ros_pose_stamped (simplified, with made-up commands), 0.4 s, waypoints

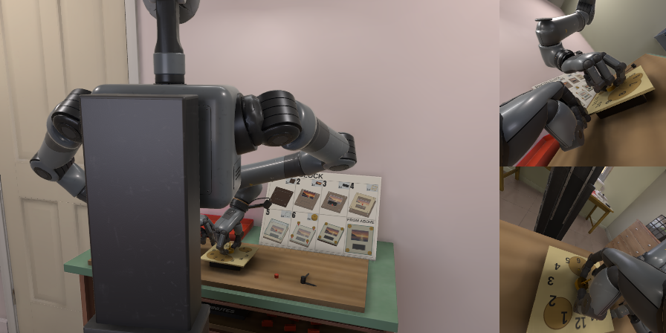R 399 -61 872, 1 0 -100, -78 62 -1, 10, tips 18 28 107, 25 64 109, 6 45 63, -14 43 56. L 467 7 872, 16 -59 -79, -20 76 -61, 0, tips 23 -44 81, 23 -47 123, 6 -44 75, -13 -40 67. Base. Camera -789 -277 1406, 97 12 -21, 13 -99 1
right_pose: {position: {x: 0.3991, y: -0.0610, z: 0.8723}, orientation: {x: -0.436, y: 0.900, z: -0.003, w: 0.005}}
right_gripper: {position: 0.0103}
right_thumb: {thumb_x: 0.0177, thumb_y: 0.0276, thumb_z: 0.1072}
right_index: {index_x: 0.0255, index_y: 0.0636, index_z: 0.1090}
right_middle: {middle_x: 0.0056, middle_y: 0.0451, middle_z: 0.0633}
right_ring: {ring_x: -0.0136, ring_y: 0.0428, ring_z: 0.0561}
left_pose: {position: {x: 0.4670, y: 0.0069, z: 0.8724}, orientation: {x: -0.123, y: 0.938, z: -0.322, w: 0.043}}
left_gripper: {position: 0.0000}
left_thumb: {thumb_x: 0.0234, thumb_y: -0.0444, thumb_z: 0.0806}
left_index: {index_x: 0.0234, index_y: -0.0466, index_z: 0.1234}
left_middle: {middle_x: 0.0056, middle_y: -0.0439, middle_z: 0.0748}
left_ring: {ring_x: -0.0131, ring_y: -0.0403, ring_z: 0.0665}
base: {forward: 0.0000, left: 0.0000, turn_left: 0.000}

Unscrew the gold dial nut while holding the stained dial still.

right_pose: {position: {x: 0.3949, y: -0.0595, z: 0.8723}, orientation: {x: -0.778, y: 0.628, z: -0.005, w: 0.002}}
right_gripper: {position: 0.0000}
right_thumb: {thumb_x: 0.0185, thumb_y: 0.0345, thumb_z: 0.1042}
right_index: {index_x: 0.0245, index_y: 0.0545, index_z: 0.1049}
right_middle: {middle_x: 0.0056, middle_y: 0.0448, middle_z: 0.0639}
right_ring: {ring_x: -0.0135, ring_y: 0.0428, ring_z: 0.0560}
left_pose: {position: {x: 0.4668, y: 0.0069, z: 0.8725}, orientation: {x: -0.122, y: 0.936, z: -0.326, w: 0.043}}
left_thumb: {thumb_x: 0.0235, thumb_y: -0.0440, thumb_z: 0.0809}
left_index: {index_x: 0.0234, index_y: -0.0482, index_z: 0.1244}
left_middle: {middle_x: 0.0056, middle_y: -0.0439, middle_z: 0.0747}
left_ring: {ring_x: -0.0130, ring_y: -0.0403, ring_z: 0.0664}
base: {forward: 0.0004, left: 0.0000, turn_left: -0.001}
